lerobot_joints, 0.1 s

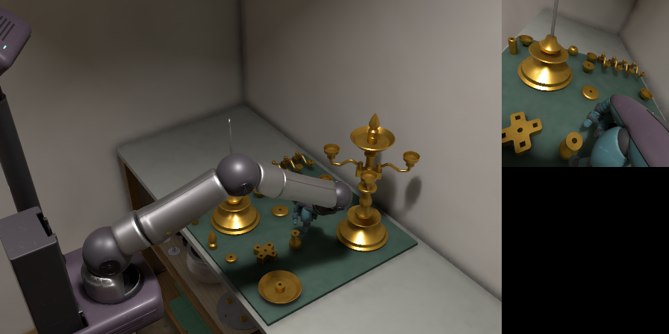R joints 17 65 14 59 29 68 -89, 632 21 94, -26 9 -96, 34 94 0, 30, tips 15 16 125, 15 77 126, 6 44 74, -10 40 66, -22 39 60. Torso joints 772. Base. Camera -157 -1001 1258, 42 69 -59, 84 -54 -3
{"j1.pos": 17.1, "j2.pos": 64.8, "j3.pos": 13.8, "j4.pos": 59.0, "j5.pos": 28.9, "j6.pos": 67.7, "j7.pos": -88.6, "grip.pos": 31, "thumb_x.pos": 15.0, "thumb_y.pos": 15.6, "thumb_z.pos": 124.7, "index_x.pos": 14.9, "index_y.pos": 76.8, "index_z.pos": 125.6, "middle_x.pos": 6.2, "middle_y.pos": 43.8, "middle_z.pos": 74.1, "ring_x.pos": -10.2, "ring_y.pos": 40.2, "ring_z.pos": 66.0, "little_x.pos": -21.5, "little_y.pos": 38.7, "little_z.pos": 59.9, "t1.pos": 772.4, "forward.pos": 0.0, "left.pos": 0.0, "turn_left.pos": 0.0}

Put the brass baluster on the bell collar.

{"j1.pos": 17.3, "j2.pos": 66.1, "j3.pos": 14.1, "j4.pos": 60.4, "j5.pos": 29.0, "j6.pos": 65.4, "j7.pos": -90.1, "grip.pos": 24, "thumb_x.pos": 15.5, "thumb_y.pos": 23.0, "thumb_z.pos": 123.2, "index_x.pos": 15.9, "index_y.pos": 68.5, "index_z.pos": 124.6, "middle_x.pos": 6.2, "middle_y.pos": 43.8, "middle_z.pos": 73.2, "ring_x.pos": -10.2, "ring_y.pos": 40.3, "ring_z.pos": 65.6, "little_x.pos": -21.0, "little_y.pos": 39.2, "little_z.pos": 58.4, "t1.pos": 772.4, "forward.pos": 0.0, "left.pos": 0.0, "turn_left.pos": 0.0}
